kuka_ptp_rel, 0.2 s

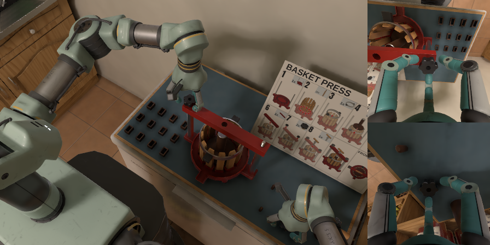R joints 97 76 -119 111 -120 81 -107, 385 -439 35, 0 0 -100, 50 -87 0, 54, tips 0 -35 147, 30 17 146, -30 18 147. L joints 100 9 -79 87 -126 128 158, 479 -19 275, -1 0 -100, -55 84 0, 48, tips 0 32 146, 28 -16 147, -28 -16 147. Torso joints 405. Base. Camera 46 -311 990, 42 31 -85, 56 -83 -3

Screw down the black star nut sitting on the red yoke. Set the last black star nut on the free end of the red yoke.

R: GRIP(53.9)
L: GRIP(47.9)
